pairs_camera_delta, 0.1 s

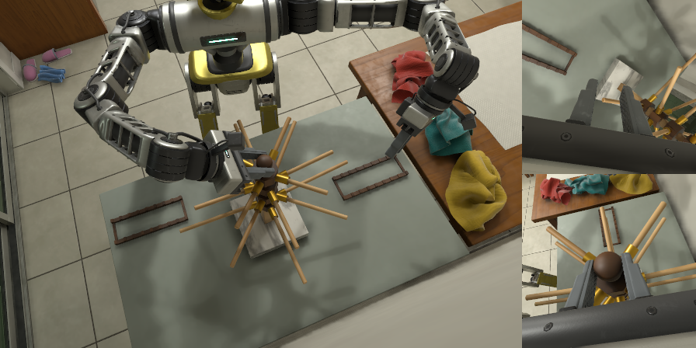R 5 -21 688, 73 1 68, 37 83 -42, 32. L 309 -57 794, -31 70 64, -63 35 -69, 30. Base. Camera 1005, -4 -42 -91

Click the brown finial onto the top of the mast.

R: position x=+0 y=+0 z=+0 grip=+20 | L: position x=+0 y=+0 z=+0
